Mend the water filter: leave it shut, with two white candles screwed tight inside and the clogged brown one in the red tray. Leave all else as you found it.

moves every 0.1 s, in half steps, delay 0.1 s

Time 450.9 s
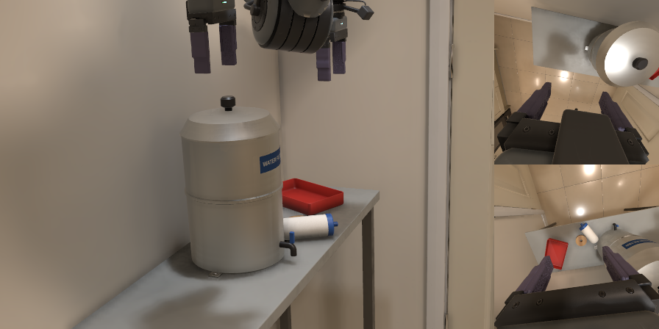C516 R544559646500600500457500410094e611460646 L482540572500600500543500590094e513512493

hold
B503496500
B509486500
B517473500
B524462500
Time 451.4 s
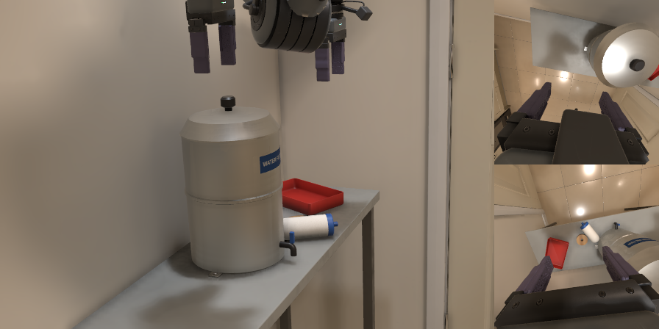C516 R544559648500600500457500410094e610460649 L482540574500600500543500590094e513512496

B528456500
B528456500
B524461500
B518470499
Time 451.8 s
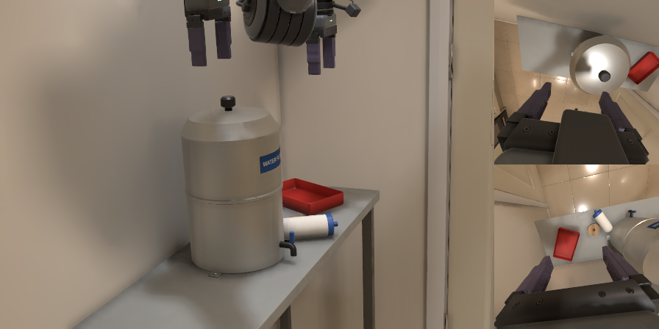C516 R541559671500600500457500410094e608460671 L479540596500600500543500590094e510512517

B510483499
hold
hold
hold
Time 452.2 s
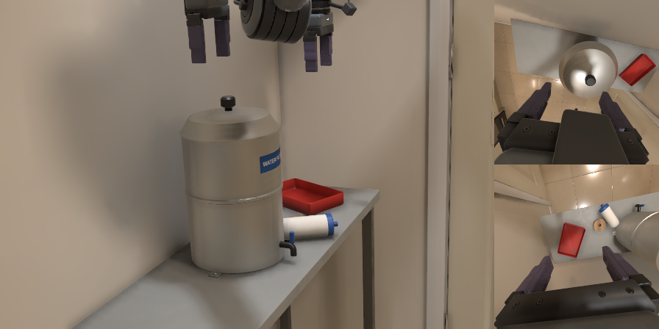C516 R540559680500600500457500410094e607460681 L478540606500600500543500590094e509512528

hold
hold
hold
L505508502506508507468
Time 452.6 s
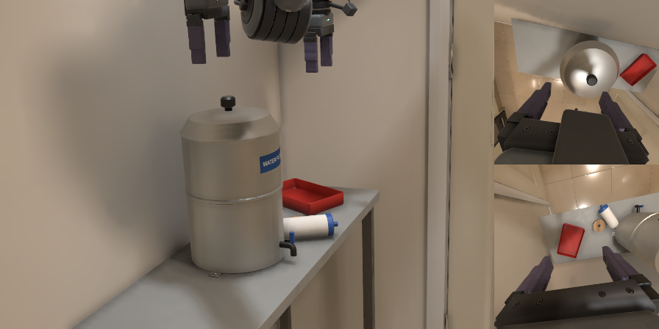C516 R540559680500600500457500410094e607460680 L478540606500600500543500590094e509512527

L511516505513516515500
L514522504516520518500
L515522506517522521500
L515524506519522521500
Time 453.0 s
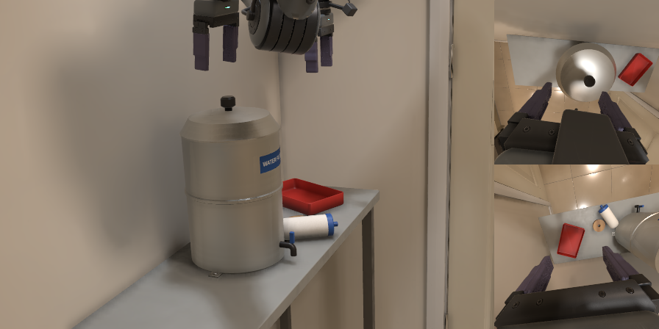C516 R540559680500600500457500410094e607460680 L481543607489599510554497584084e512516522

L515524506519524521500
L516522507519524521500
L516522507519522521500
L516524507519522521500
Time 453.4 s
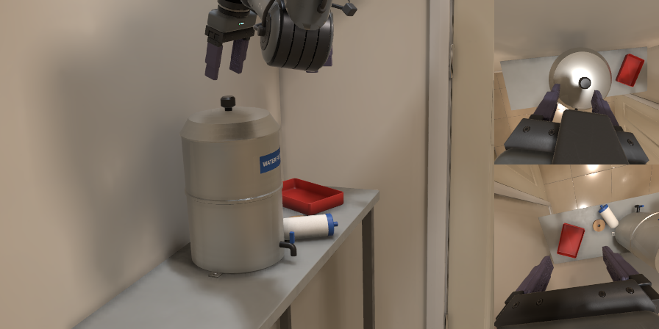C516 R540559680500600500457500410094e607460680 L484548608477593527569496572062e516521511

L514526508519524521500
L511534516518522519500
L504542521515518515500
L493550525510512511500
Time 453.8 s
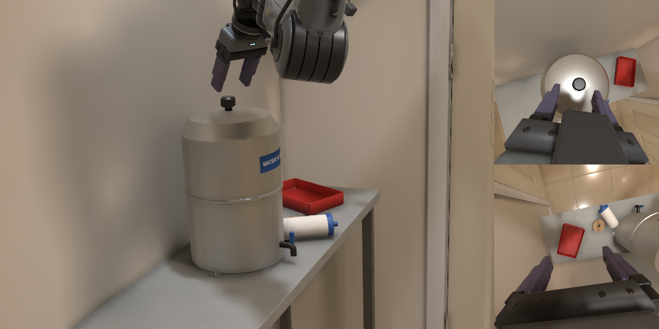C516 R540559680500600500457500410094e607460680 L487555611469584544580499559062e520525501

L485550529
L484540526
L488528517
L493514506
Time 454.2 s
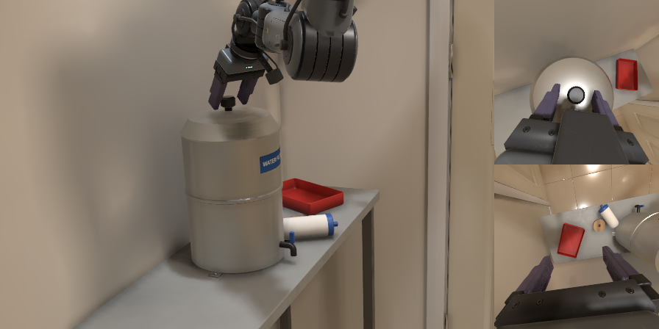C516 R540559680500600500457500410094e607460680 L484565617468582547583500556062e523525503

L497504501
hold
L500500500500500500460
L500500500500500500460
L500500500500500500460
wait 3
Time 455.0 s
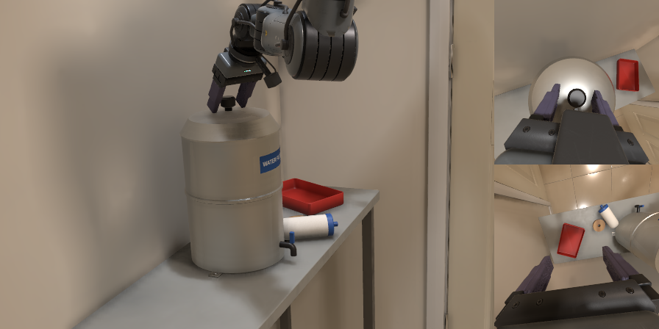C516 R540559680500600500457500410094e607460680 L484566617468582547583500556062e523525504

hold
L500500500500500500460
L500500500500500500468
hold
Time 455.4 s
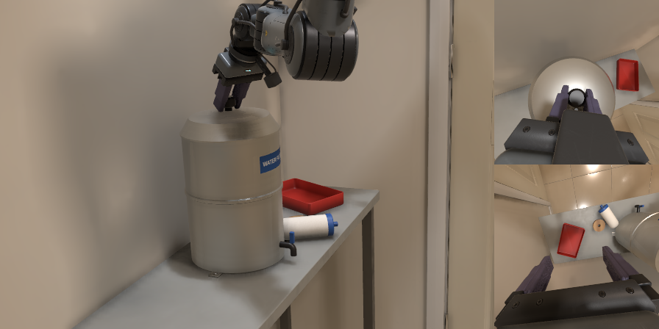C516 R540559680500600500457500410094e607460680 L484566617468582547583500556031e524525504

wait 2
R489500486500498500472 L500484500
R475500472 L500464500
R459500454500496500500 L497440501
R446500439500494500500 L496428494
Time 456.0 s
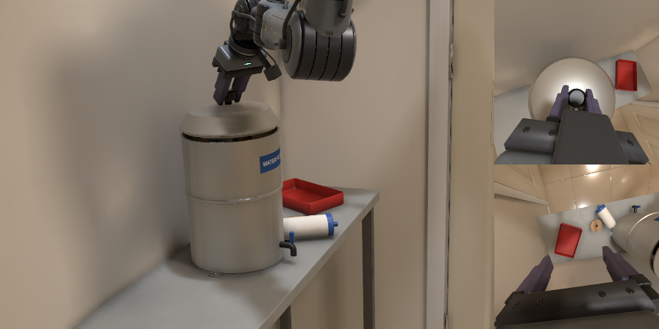C516 R537559676500600500458500409094e605462680 L484561617468582547582500557031e523525504

R437502429500492500500e435532498 L484440462500496500500
R431502422500492500500e422520499 L466462428500492500500
R429500419500494500500e411508498 L459482410500492500500
R430500421500494500500e406500496 L458494405500492500500
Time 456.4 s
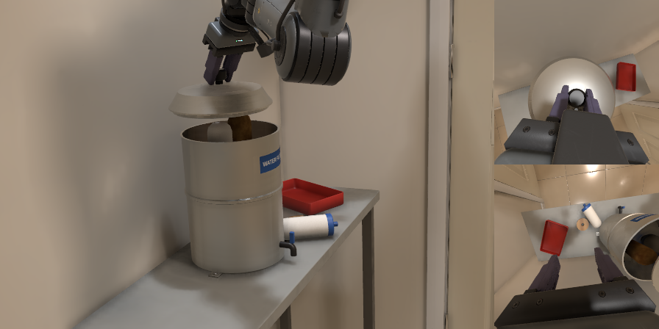C516 R525559662500600500462500407066e591468680 L480550609466582546581500559031e520525498

R431502422500492500500e402494490 L457500403500490500500
R432500420500492500500e398488484 L455500402500490500500
R431500422500492500500e394480478 L455500404500490500500
R431500424500492500500e393474471 L457500405500490500500
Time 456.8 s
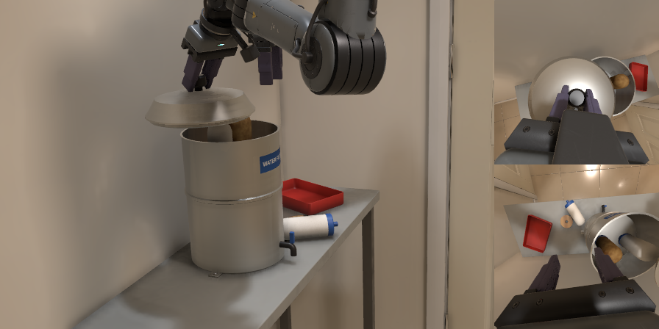C516 R509559644500600500468500405066e570467677 L471550587464582544577500564031e529527484

R431500422500492500500e397478461 L457498405499490502500
R431500422500492500500e409494454 L457498405499490502500
R437500429498494499500e423506451 L460498411500492500500
R446500439500496500500e437506455 L466500422500492500500
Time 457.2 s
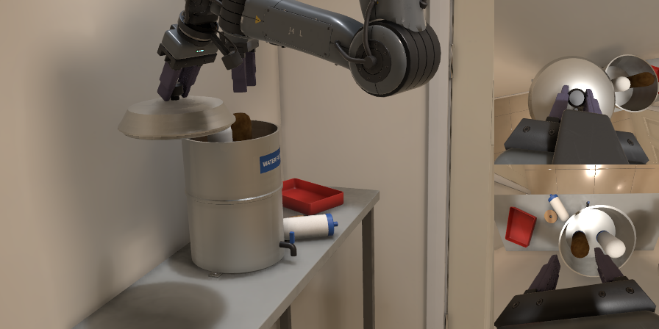C516 R492559624500600500474500403066e547463669 L460549563460582541572500570031e546527481

R461500455500496500500e451496463 L476502444500494500500
R472500468e467486477 L483498464500496500500
R486500487499498502500e481490488 L491498485
Re496496498
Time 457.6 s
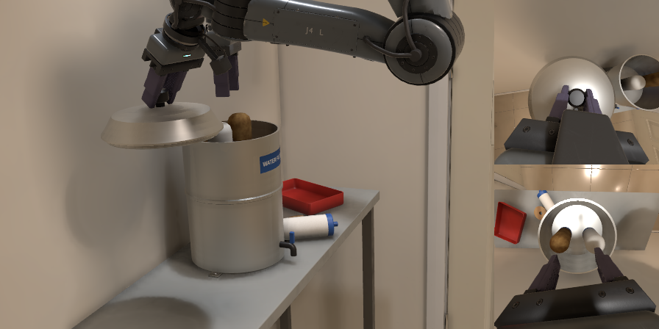C516 R485559616500600500476500403066e535462660 L456550553459582540569500572031e558525492

L500498500
R501500503500500500500
hold
R505510509
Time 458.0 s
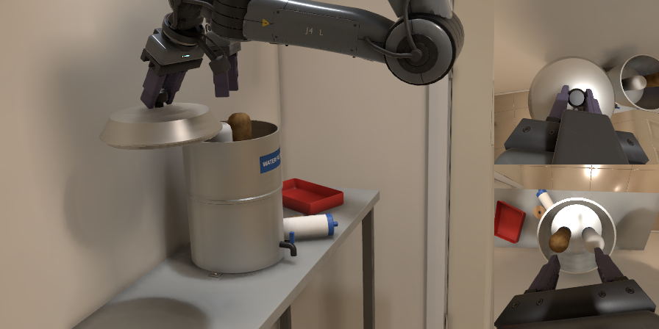C516 R485559616500600500477500403066e535462660 L456550552459582539569500573031e558525493

R509520519
R515534531
R517546540
R520564539
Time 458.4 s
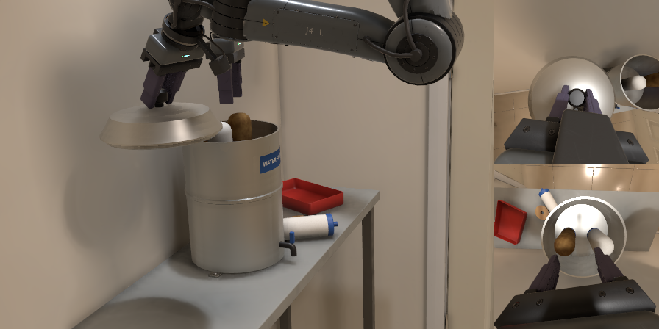C516 R487565621500600500477500403066e538464662 L456550552459582539569500573031e558525493

R516574533
R509572519
R502560505e496526485
R500544500
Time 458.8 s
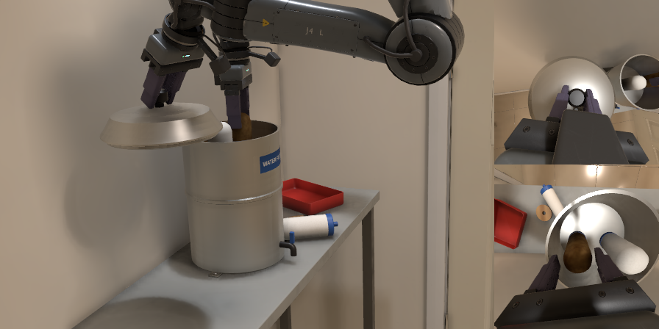C516 R490579627500600500477500403066e542471662 L456550552459582539569500573031e558525493

R500528500
R500514500
R500504500
hold
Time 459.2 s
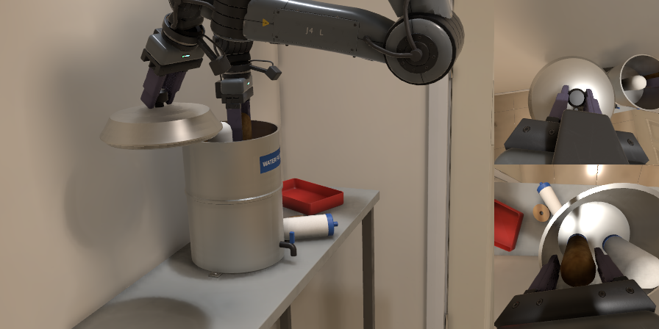C516 R490586627500600500477500403066e541474660 L456550552459582539569500573031e558525493

R500500500500500500460
R500500500500500500460
R500500500500500500460
hold
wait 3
